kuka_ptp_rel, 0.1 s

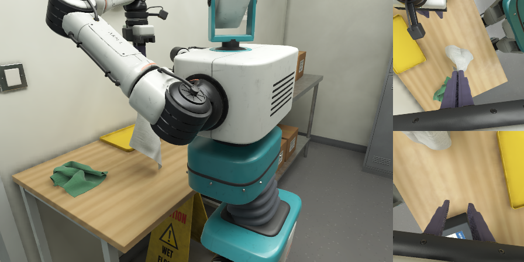R joints 87 58 -81 121 91 -96 6, 387 -237 138, 1 0 -100, 84 -55 0, 42. L joints 123 4 -90 78 122 -99 -37, 397 -37 343, 0 0 -100, -92 39 0, 2. Torso joints 398. Base. Camera -230 632 536, 49 -78 -38, -85 -53 -1

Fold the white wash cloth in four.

L: PTP_REL {A1 0.01, A2 -0.07, A3 0.01, A4 -0.11, A5 0.00, A6 -0.04, A7 -0.03}
L: GRIP(0.0)
